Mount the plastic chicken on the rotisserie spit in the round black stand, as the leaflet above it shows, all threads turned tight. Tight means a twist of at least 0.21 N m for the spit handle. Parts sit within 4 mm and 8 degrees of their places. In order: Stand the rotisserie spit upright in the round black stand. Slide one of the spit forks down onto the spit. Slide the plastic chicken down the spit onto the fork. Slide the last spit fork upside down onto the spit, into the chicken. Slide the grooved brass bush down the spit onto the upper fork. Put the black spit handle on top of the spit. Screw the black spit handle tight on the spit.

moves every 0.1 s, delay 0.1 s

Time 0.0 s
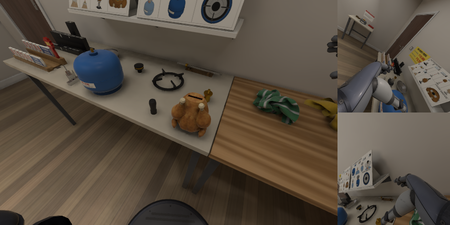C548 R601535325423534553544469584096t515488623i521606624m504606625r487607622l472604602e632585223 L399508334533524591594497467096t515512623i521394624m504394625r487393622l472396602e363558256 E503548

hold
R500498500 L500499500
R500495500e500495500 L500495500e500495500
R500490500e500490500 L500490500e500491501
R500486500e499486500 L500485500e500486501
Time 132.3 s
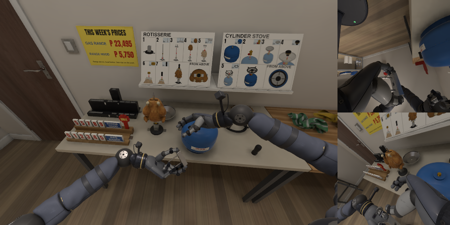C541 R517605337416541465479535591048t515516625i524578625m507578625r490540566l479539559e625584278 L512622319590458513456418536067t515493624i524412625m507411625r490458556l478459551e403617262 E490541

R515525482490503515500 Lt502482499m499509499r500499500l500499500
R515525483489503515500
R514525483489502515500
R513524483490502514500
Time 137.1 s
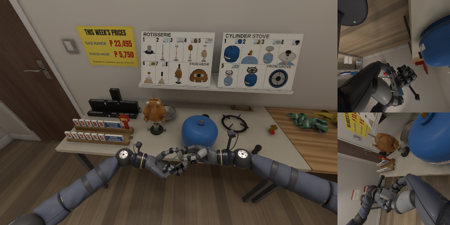C541 R515621320406496467469549581017t515530624i524562626m506563625r490541557l478540552e626594262 L512622319590458513456417536071t514495624i524410625m506409625r490457556l478458551e403617262 E490541

Lt500504500i500496500m500496500
Lt500508500i500493500m500493500r500501502l501502502
Rr499501499l500501500 Li500495500m500495500r500502506l500501503
Lt501504500m500498500r500501504l501502505
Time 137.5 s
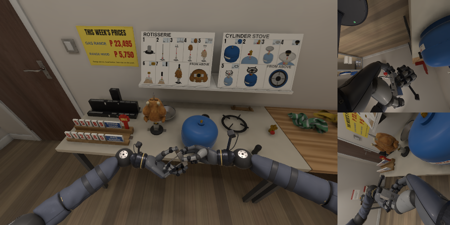C541 R515621320406496467469549581017t515530624i524562626m506563625r490542556l478541551e626594262 L512622319590458513456417536085t514503624i524403625m506403625r490459559l478459553e403617262 E490541

Ll500501503
Lr500500502
Ll500500502
Lr500500502
Lr500500502
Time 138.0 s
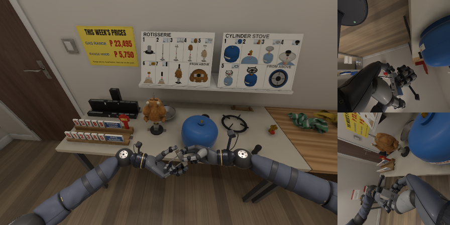C541 R515621320406496467469549581017t515530624i524562626m506563625r489542556l478542551e626594262 L512622319590458513456417536086t515503624i524403625m506403625r490459562l478460557e403617262 E490541

Lr500500502l500500502
R499498502 L499500499t500503500i500497500m500497500r500500502
R495492510502501496500 L493502496
R491484519505501491500t503518495r500501500 L487504493t500504500i500496500m500496500r500501501l501501501
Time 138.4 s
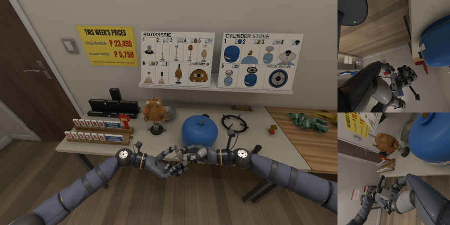C541 R514620322406499467471549582017t515530624i524562626m506563625r489542556l478542551e625593265 L511622319590458513457417536090t515506624i524400625m506401625r490459565l478460559e402617261 E490541

R486475528507500487500e497480535 L482506490r500501501
R483470535507500485500e490485539 L479506488
R481468538508501484500e484490541 L474503491502500500500
R482467540509502483500 L470499497503501500500
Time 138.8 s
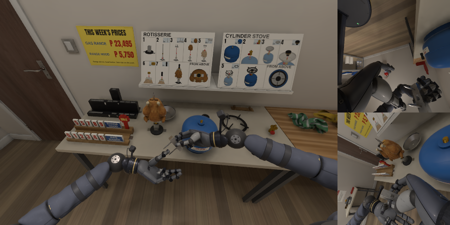C541 R508609335408522468481545587017t515530624i523562626m506563625r490543556l478542551e622586281 L502624314590458513457417535095t515508624i524398625m506399625r490460566l479461560e396616255 E490541

R481466541509502482500 L468490510506502499500
R481466541509502482500 L467480524509502499500
R480468540509502483500 L467475532511502499500
R480469540509502483500 L468474533511502498500
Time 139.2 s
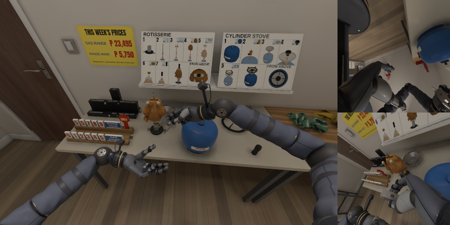C541 R500596353417549475494536593017t515530624i523562626m506563625r490543556l478542551e609583300 L488617322590456506457414526095t515508624i524398625m506398625r490460566l479461560e392612257 E490541

R480470539509501482500 L469474532511502498500
R480472538509501482500 L469473531510501499500
R480475538509501483500 L468473531510501499500
R480478538509501483500e456470527 L468474531511502499500
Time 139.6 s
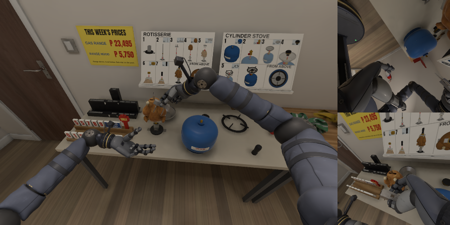C541 R492585371432572484503525597017t515530624i523562626m506563625r490543556l478542551e590573316 L474605336589454496455412514095t515508624i524398625m506398625r490460566l479461560e392606265 E490541

R480483538509501483500e457468522 L468474532511502499500
R481489538510501483500 L468474532511502499500
R482498538510501483500 L469474531510501499500
R483506536509501484500 L469474531510501498500
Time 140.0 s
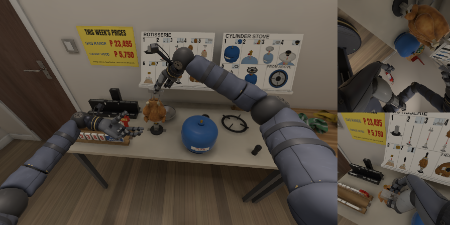C541 R485581388453588495509510599017t515530624i523562626m506563625r490543556l478542551e571561324 L460594349588454486454411500095t515508624i524398625m506398625r490460566l479461560e395599276 E490541

R487509528507501487500 L470475530510502499500
R491509520506501491500 L473477528509502499500
R497507511 L481482521507501499500
R500503503 L488488513505500499500
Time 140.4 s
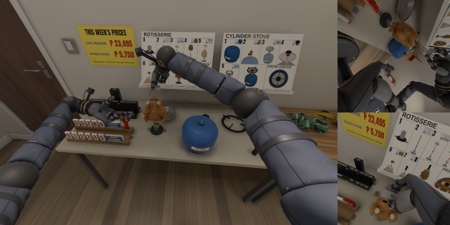C541 R482584397466594503511501599017t515530624i523562626m506563625r490543556l478542551e560558325 L449585361586455478452413490095t515508624i524398625m506398625r490460566l479461560e401587288 E490541

R501500499500500500500 L494494506
hold
R499500499
hold
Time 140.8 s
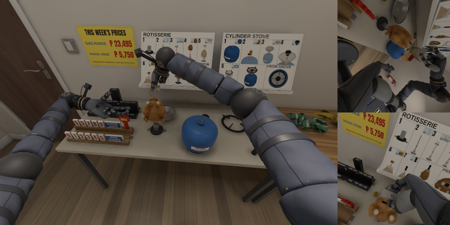C541 R482584398467594503511501599017t515530624i523562626m506563625r490543556l478542551e560558326 L447583362586455477452413488095t515508624i524398625m506398625r490460566l479461560e402585290 E490541

hold
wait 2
R501500500
hold
hold
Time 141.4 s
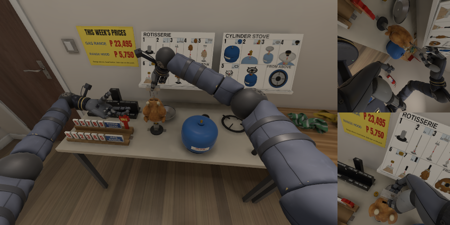C541 R482584398467594503511501599017t515530624i523562626m506563625r490543556l478542551e560559326 L447584362586455477452413488095t515508624i524398625m506398625r490460566l479461560e402585290 E490541

hold
R500502499500499500500
R499505499501497501500
R500506499
R501506500
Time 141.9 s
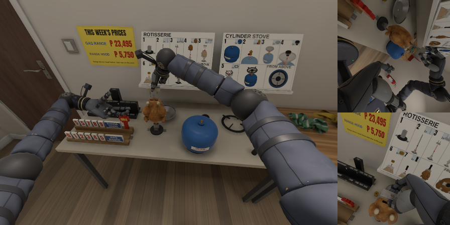C541 R482586397466594503508500600017t515530624i523562626m506563625r490543556l478542551e561560326 L447584362586455477452413488095t515508624i524398625m506398625r490460566l479461560e402585290 E490541

R501506500
R500508500
R500509500
R500508500
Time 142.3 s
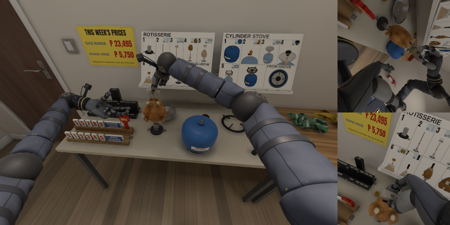C541 R482589397466594503508500600017t515530624i523562626m506563625r490543556l478542551e561562325 L447584362586455477452413488095t515508624i524398625m506398625r490460566l479461560e402585290 E490541

R500504500
R500501499
hold
hold
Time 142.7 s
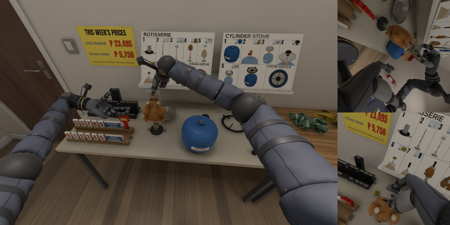C541 R482591397466594503508500600017t515530624i523562626m506563625r490543556l478542551e562563325 L447584362586455477452413488095t515508624i524398625m506398625r490460566l479461560e402585290 E490541

R500504500499501501500
R500509500
R500514500499500501500
R500517500e502507499
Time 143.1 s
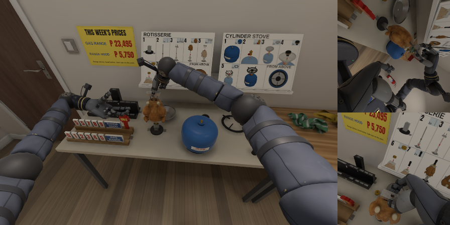C541 R481594397465594502509501600017t515530624i523562626m506563625r490543556l478542551e562565325 L447584362586455477452413488095t515508624i524398625m506398625r490460566l479461560e402585290 E490541

R500515500e503503499
R500511499e502504499
R500508499
R500508499
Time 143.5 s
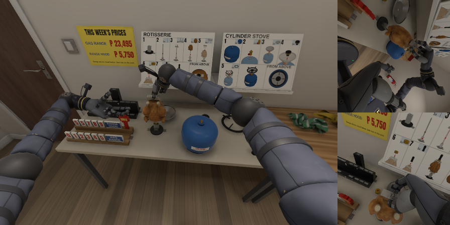C541 R482600397464593502509501600017t515530624i523562626m506563625r490543556l478542551e562567325 L447584362586455477452413488095t515508624i524398625m506398625r490460566l479461560e402585290 E490541

R500504500
hold
hold
Rt502514496i499492498m500495499
Rt501505499i500497500m500498500
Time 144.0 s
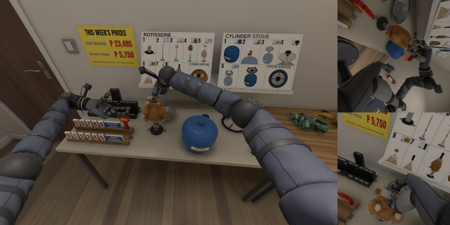C541 R481601398464593502509501600017t515530625i523562626m506562624r490543556l478542551e562567325 L447584362586455477452413488095t515508624i524398625m506398625r490460566l479461560e402585290 E490541

Rt500499500i500501500m500501500
Rt500498500i500502500m500502500
R500503500t500497500i500504500m500504500
Rt500496500i500504500m500505501
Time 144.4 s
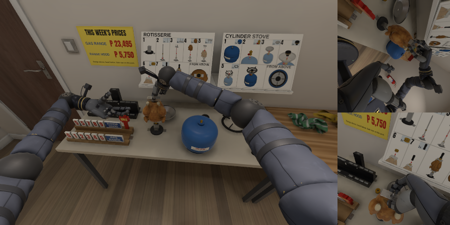C541 R481601398464593502509501600021t515528625i524564626m507563624r490543556l478542551e562567325 L447584362586455477452413488095t515508624i524398625m506398625r490460566l479461560e402585290 E490541

Rt500494499i500508499m500511501r500498503l501498503
Rm500512501r500499503l500499503
Rt500497500m499512502r500498506l500499504
Rt500499500m499509502r500500504
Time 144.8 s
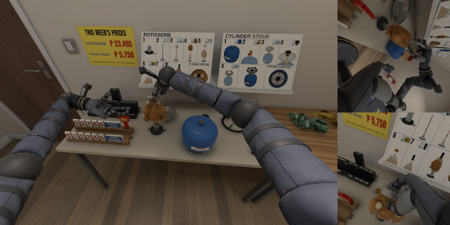C541 R481601398464593502509501600035t515522624i524571625m507571624r490542559l478541554e562567325 L447583363586455477452413488095t515508624i524398625m506398625r490460566l479461560e402585290 E490541

Rm499507502r500500504l501498504
Rr500500502
Rm500505502r500500502l501499503
Rr500500502
hold
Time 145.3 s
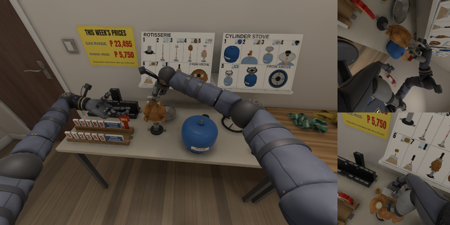C541 R481601398464593502509501600037t515522624i524572625m506575625r490541565l478539559e562567325 L447583363586455477452413488095t515508624i524398625m506398625r490460566l479461560e402585290 E490541

R501502501t500497500i500502500m500507502r500499501
R501498501
R501491500t500496500i500504500m500503500r500499501
R503482499m500496499
R507478498
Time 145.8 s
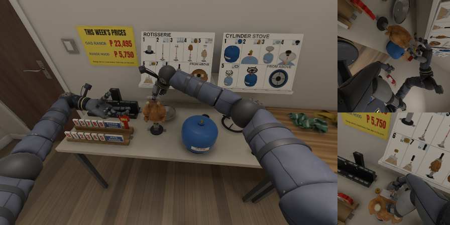C541 R482598397464593502509501600045t515518624i524575625m506581626r490540566l478539559e563566325 L447584362586455477452413488095t515508624i524398625m506398625r490460566l479461560e402585289 E490541

R522481494500498498500
R539487489501497496500
R548493484501496494500m500499500e546495491
R549497478501495494500e549496487
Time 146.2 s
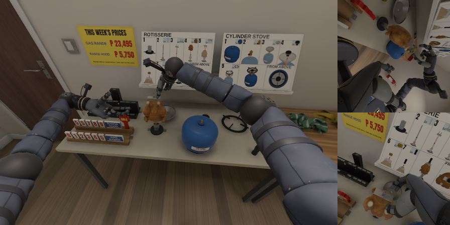C541 R494591394468595502506500600045t515517624i524576625m506577626r490540566l478539559e576563323 L447584362586455477452413488095t515508624i524398625m506398625r490460566l479461560e402585290 E490541

R548500474501495494500e548498484
R546503471500494494500
R544505470500494494500
R544506469500494494500
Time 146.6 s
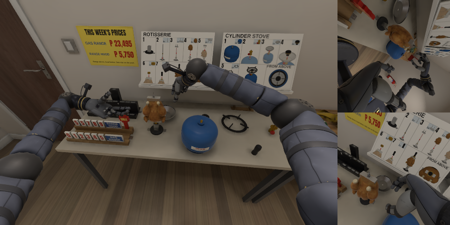C541 R514591383476597502498498600044t515517624i524576625m506576626r490540566l478539559e596563314 L447583362586455477452413488095t515508624i524398625m506398625r490460566l479461560e402585290 E490541

R543506468500494494500
R543506468500494493500
R542507467500494493500
R541507467500494494500
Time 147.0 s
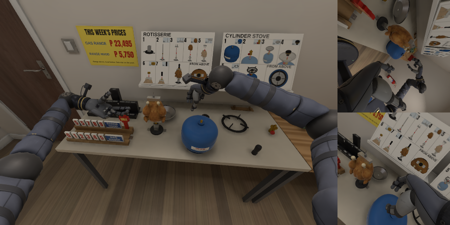C541 R533594369486599501489498599044t515517624i524576625m506576626r490540566l478539559e613563301 L447583362586455477452413488095t515508624i524398625m506398625r490460566l479461560e402585290 E490541

R541508467500494494500
R542508467500494494500
R540507468499494494500
R536506471500495495500
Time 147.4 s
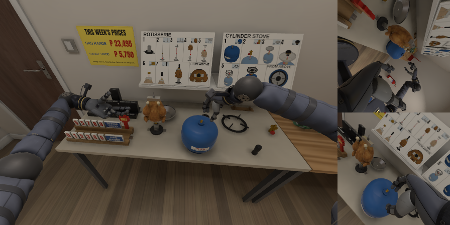C541 R551598354495600501480498598044t515517624i524576625m506576626r490540566l478539559e627561283 L447583362586455477452413488095t515508624i524398625m506398625r490460566l479461560e402585290 E490541

R527505479500496496500
R517503486
R508501494499499499500
hold
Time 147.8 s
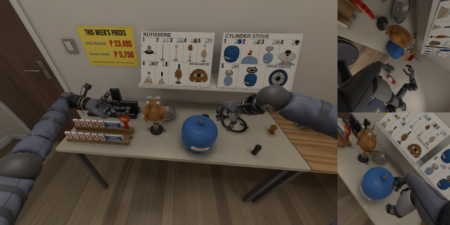C541 R562599346499600501476499597044t515517624i524576625m506576626r490540566l478539559e632558272 L447583363586455477452413488095t515508624i524398625m506398625r490460566l479461560e402585290 E490541

R500500500
hold
B501500500
R500500500 B508500500
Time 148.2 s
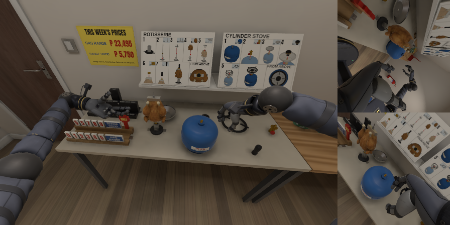C541 R562599345500600500475500597044t515517624i524576625m506576626r490540566l478539559e632558272 L447583362586455477452413488095t515508624i524398625m506398625r490460566l479461560e402585290 E490541

B520500500
B534500500
B547500500
B555500500
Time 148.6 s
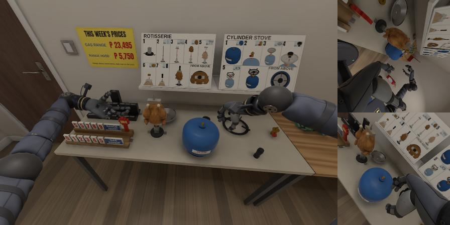C541 R562599346499600501475499597044t515517624i524576625m506576626r490540566l478539559e631558277 L447583363586455477452413488095t515508624i524398625m506398625r490460566l479461560e401585294 E490541

B559500500
B560500500
B556500500
B548500500
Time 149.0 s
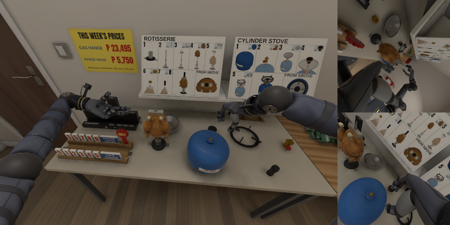C541 R562600346500600500475500597044t515517624i524576625m506576626r490540566l478539559e632558275 L447583362586455477452413488095t515508624i524398625m506398625r490460566l479461560e401585292 E490541

B538500500
B525500500
hold
R501498496501500500500
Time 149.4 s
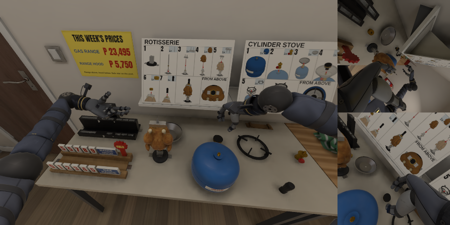C541 R562600345500600499475500597044t515517624i524576625m506576626r490540566l478539559e632558271 L447584362586455477452413489095t515508624i524398625m506398625r490460566l479461560e402585288 E490541

hold
R500499498
hold
hold
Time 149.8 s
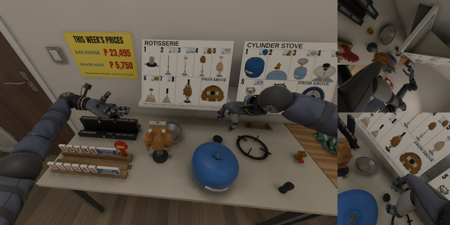C541 R562599346500600500475499597044t515517624i524576625m506576626r490540566l478539559e632558273 L447583363586455477452413488095t515508624i524398625m506398625r490460566l479461560e402585290 E490541

hold
hold
E498501
E481503
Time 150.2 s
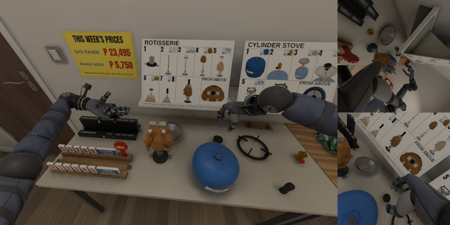C541 R562599346500600500475500597044t515517624i524576625m506576626r490540566l478539559e632558273 L447583363586455477452413488095t515508624i524398625m506398625r490460566l479461560e402585290 E490541

E452507
E421511
E402513
E404513
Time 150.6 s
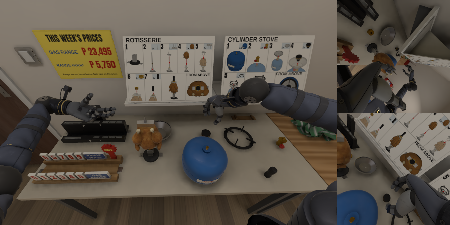C543 R536599356500600500455500589044t515517624i524576625m506576626r490540566l478539559e620558300 L420583348589455496455413478095t515508624i524398625m506398625r490460566l479461560e391584268 E478543

E427509
hold
hold
hold
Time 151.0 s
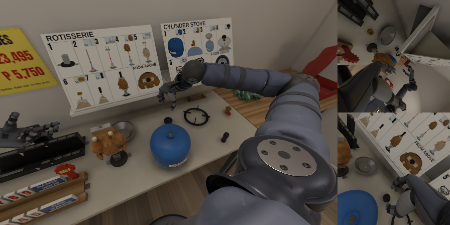C545 R497598362500600500431500572044t515517624i524576625m506576626r490540566l478539559e594557332 L389582320586455523464413466095t515508624i524398625m506398625r490460566l479461560e385584234 E461545

hold
hold
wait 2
L501506501504502506500t500497501i500502500m500502500
L503512503508504512500t500492502i500504501m500504500r500500498l500499498
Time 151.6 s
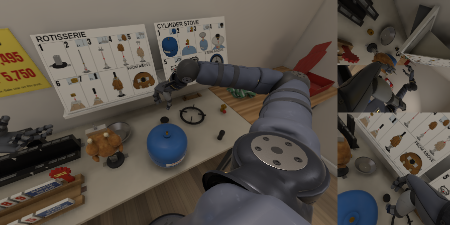C545 R495598362500600500430500572044t515517624i524576625m506576626r490540566l478539559e593557333 L388582319587456523465413465095t515508624i524398625m506398625r490460566l479461560e385583234 E460545

L504515505510505514500t500498500i500501500m500501500r500499500l500499500
L504516506510506515500t500494501i500503501m500503500r500500499l500500499
L504516506510506516500t500502499i500499500m500501500r500500501l500500501
L504515505510506516500t500498500i500502500m500504500r500500499l500500499
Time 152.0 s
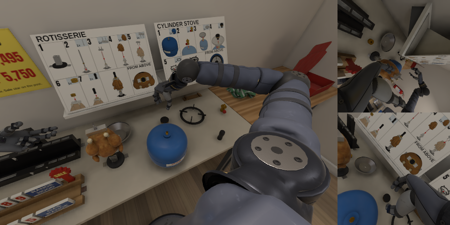C545 R495598362500600500430500572044t515517624i524576625m506576626r490540566l478539559e593557333 L389590320596473510480413454086t515502626i524401626m506402625r490460565l479461559e387580240 E460545

L504516505510506515500t500502499i500501499m500502500r500500501l500500501
L504516505510505515500t500498499i500502499m500503500
L504516506510506516500i500503499
L504516506510507516500t500498500i500501500m500503500l501500500
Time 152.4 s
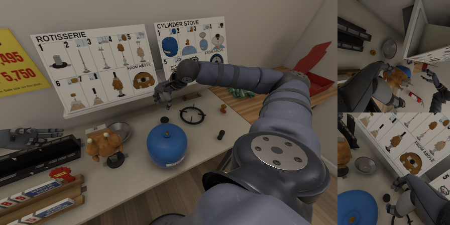C545 R495598362500600500430500572044t515517624i524576625m506576626r490540566l478539559e593557333 L391597322600495499495418442083t515502625i524403625m506405625r490460566l478461560e388578242 E460545

L504515507510507515500t500498500i500503500
L503516506510506515500t500495501i500503501m500503500r500500499
L503517506510507516500t500497500i500503500r499500500
L503517507509507516500t500497500m500502500r500500499
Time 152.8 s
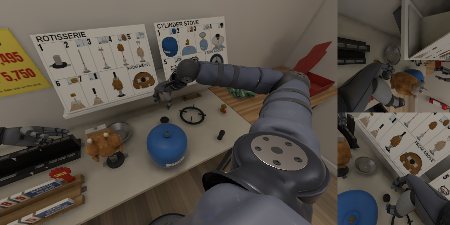C545 R495598362500600500430500572044t515517624i524576625m506576626r490540566l478539559e593557333 L393605324598518490506429430076t515498625i523407626m506408625r490460566l479461560e389578244 E460545

L503516508509507515500t500492500i500504500m500504500r500500498l500500498
L503516508509508515500t499500500i501500500m501500500r500500501l500501500
L503517507509508515500t500497500i500503500m500503500r500500501l500500499
L503517507510508515500m500503500l500500501e499503497
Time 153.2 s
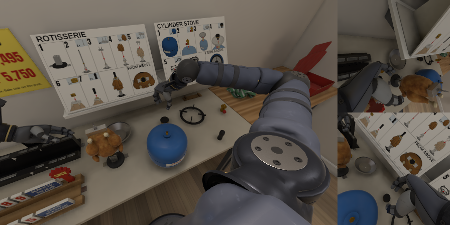C545 R495598362500600500430500572044t515517624i524576625m506576626r490540566l478539559e593557333 L394613328589542483512441420069t515494625i524409626m506410625r490460565l479461559e391579245 E460545

L502518507510508515500t500499500i500501500m500502500
L502517507510508515500t500493500i500503500m500504500r500500498l500499499
L503517507509508514500t500501500i500501500m500501500r500500501l500500501
L503517507509508514500t500496500i500503500m500503500r500500499l501500500
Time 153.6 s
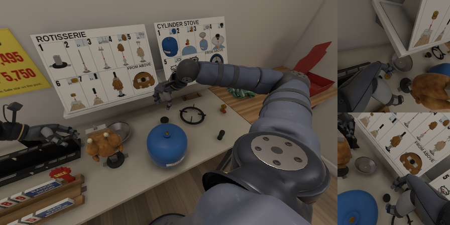C545 R495598362500600500430500572044t515517624i524576625m506576626r490540566l478539559e593557333 L394622331575563480513457411062t515490625i524412625m506414625r490460565l478461559e391581244 E460545

L504518508510508514500t500500499i500503500m500502500r500500501l500500501
L503519507510508515500i500501500
L502519507510508515500t500493499i500504500m500505499r500500498l500500499
L502519507510509514500t500498500i500501500m500501500r500500501l501500500
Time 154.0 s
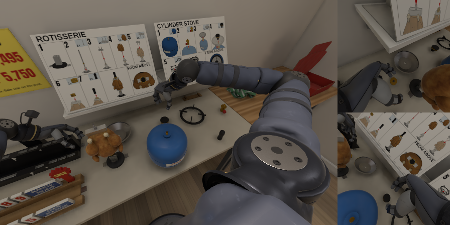C545 R495598362500600500430500572044t515517624i524576625m506576626r490540566l478539559e593557333 L395631334557580482509473404059t515489624i524414625m506416625r490460566l478461559e391585243 E460545

L502519507510509514500t500501500i500502500r500500501
L502520507510508514500r500500501l500500501
L501520508510508514500
L500521508510508514500
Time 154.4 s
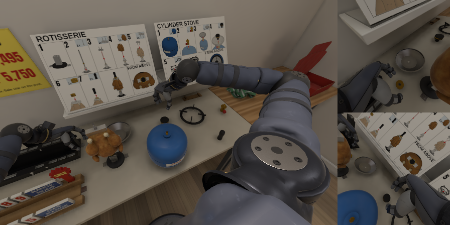C545 R495598362500600500430500572044t515517624i524576625m506576626r490540566l478539559e593557333 L395640337537592489500488401057t515489624i524417625m506417625r490460566l479461560e392589241 E460545

L500518507509508512500
L500515505507506509500e501505497
L500508503504503505500
hold
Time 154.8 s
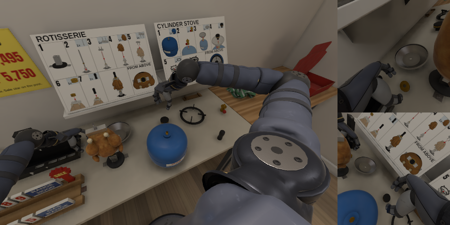C545 R495598362500600500430500572044t515517624i524576625m506576626r490540566l478539559e593557333 L394647340521598498491499400057t515489624i524417626m506417625r490460566l478461560e393592240 E460545

L500500499
L500500499500500500500
L500502500
L502509500
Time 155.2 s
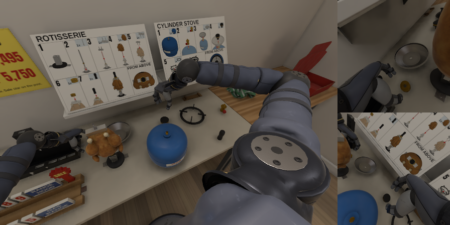C545 R495598362500600500430500572044t515517624i524576625m506576626r490540566l478539559e593557333 L394647340521598498490500400057t515489624i524417626m506417625r490460566l478461560e393592240 E460545

L505518500i500501500
L508524500
L508525501t500498500i500503500m500502500
L506520500t500494500i500502500l501500499
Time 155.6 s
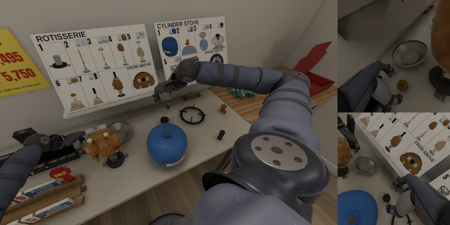C545 R495598362500600500430500572044t515517624i524576625m506576626r490540566l478539559e593557333 L397655341521598498490500400057t515489624i524417626m506417625r490460566l478461560e397596241 E460545

L505515500t500496500i500503500m500503500l501500500
L503511500t500496500
L502509500t500491499i500505499m500505499r500500498l500500498
L502505500t500498500i500502500m500502500r500500499l499500500
